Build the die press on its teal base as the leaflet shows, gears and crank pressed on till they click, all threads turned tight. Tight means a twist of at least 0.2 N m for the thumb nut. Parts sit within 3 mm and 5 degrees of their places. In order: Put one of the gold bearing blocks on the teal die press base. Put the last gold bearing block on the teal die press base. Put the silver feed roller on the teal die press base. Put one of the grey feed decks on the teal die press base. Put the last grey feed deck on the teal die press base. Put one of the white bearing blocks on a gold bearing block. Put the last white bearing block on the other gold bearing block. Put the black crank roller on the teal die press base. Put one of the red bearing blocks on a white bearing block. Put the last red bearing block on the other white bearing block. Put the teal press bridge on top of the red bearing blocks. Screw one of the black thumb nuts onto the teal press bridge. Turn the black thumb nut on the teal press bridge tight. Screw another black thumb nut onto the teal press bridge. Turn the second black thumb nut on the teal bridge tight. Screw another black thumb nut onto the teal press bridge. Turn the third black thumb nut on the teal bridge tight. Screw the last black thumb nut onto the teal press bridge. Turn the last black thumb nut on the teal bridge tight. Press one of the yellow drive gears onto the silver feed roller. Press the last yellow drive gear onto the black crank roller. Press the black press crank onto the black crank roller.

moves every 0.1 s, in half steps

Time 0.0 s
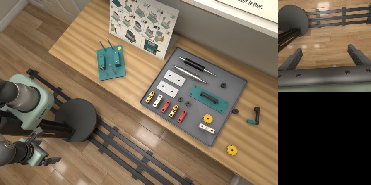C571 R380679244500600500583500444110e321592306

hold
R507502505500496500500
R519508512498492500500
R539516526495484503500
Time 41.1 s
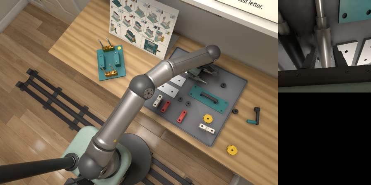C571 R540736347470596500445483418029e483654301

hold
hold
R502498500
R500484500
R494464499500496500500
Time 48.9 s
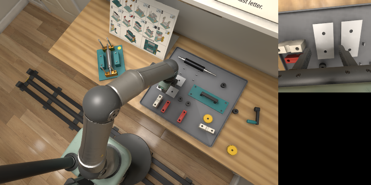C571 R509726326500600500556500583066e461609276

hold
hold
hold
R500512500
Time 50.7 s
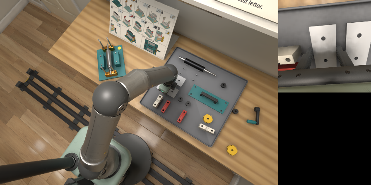C571 R510737325500600500556500583055e466614280

R498482500
R495462503500502500500e475482491
R479434515500506500500
R460414530500512500500
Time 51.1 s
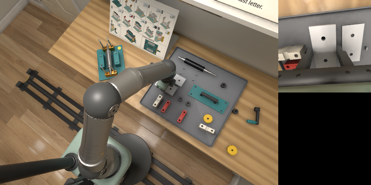C571 R506726328500600500559500581055e461610278

R441406538500520498500
R429410547500522500500
R423412550500524500500
R425412550498524500500
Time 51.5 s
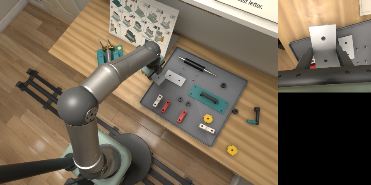C571 R490706338501600500572499569055e448603273

R422414553498524502500
R420420555500526502500
R413432559500528500500
R406446563500530500500
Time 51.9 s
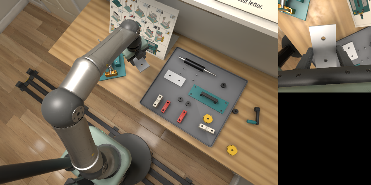C571 R472689351500600500585500553055e439600272

R401466568500532500500
R397482571500532500500
R397502571500532500500
R402520566502532502500
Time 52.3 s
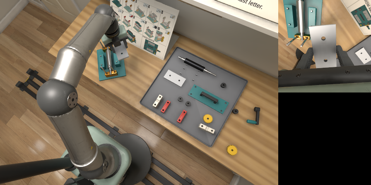C571 R449687367501600499595500530055e432604280

R416546556502528502500e462530548
R432568544502522500500
R454584531500514500500
R475590518500508500500
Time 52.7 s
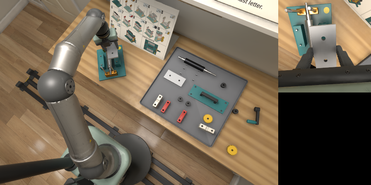C571 R436703375500600499599500516055e425611291

R490592509
R496588501
R500568500
R500546500
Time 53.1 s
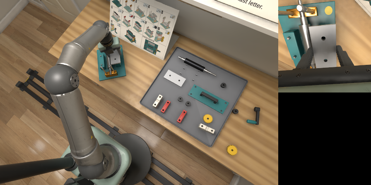C571 R435720376500600500599500515055e424617297

R500522500
hold
hold
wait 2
R502506498
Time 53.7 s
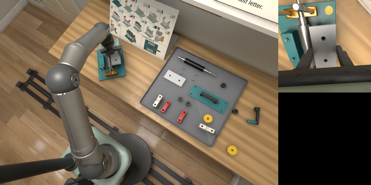C571 R435722376500600500599500515055e424618298

R502512498
R502514498500500502500
R500514498
R500508500
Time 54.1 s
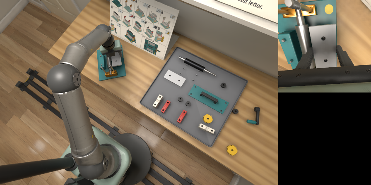C571 R435725376499600500599500515055e425619299

hold
hold
hold
R500500500500500500510
R500500500500500500505
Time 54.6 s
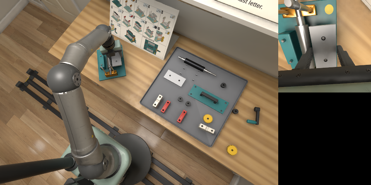C571 R435725376500600500599500515065e425619299

hold
hold
R502492500
R502476500
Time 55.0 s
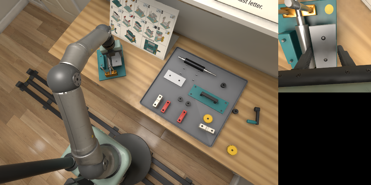C571 R435724376500600500599500515060e425619299

R522464491502494500500
R556462477500484500500
R587474466500476500500
R604492460500472500500
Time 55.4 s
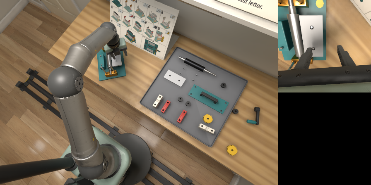C571 R447717371500600501597500526060e431614294

R611504456500470500500
R613506456500468500500
R613506456500468500506e550498484
R613506456500468498500
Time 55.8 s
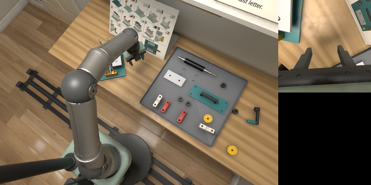C571 R472718361499600501588500548066e443612289

R613508456500468498500
R615506455500470500500
R615506455500470500500
R613506456500468500500
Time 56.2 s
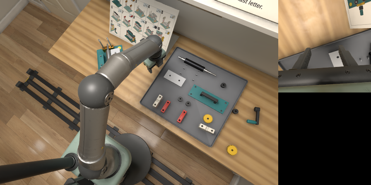C571 R497720351500600500574500568066e456613285

R609510457500470500500
R602512460500472498500
R577520470500478498500
R540528485500488500500
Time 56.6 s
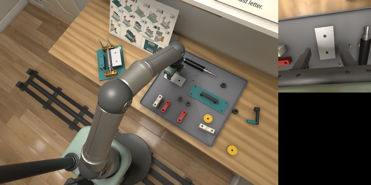C571 R519723342500600500558500582066e469617283

R513526495
hold
R500502500
hold
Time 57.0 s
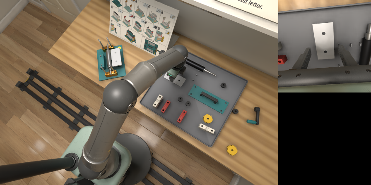C571 R520726342500600500556500583066e471619283

hold
R500514500
R500528500
R500538500
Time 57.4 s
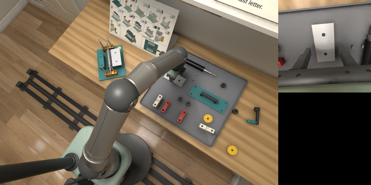C571 R520730342500600500556500583066e472620284

R500540500
R500538500500498500500
R500528500
R500514498
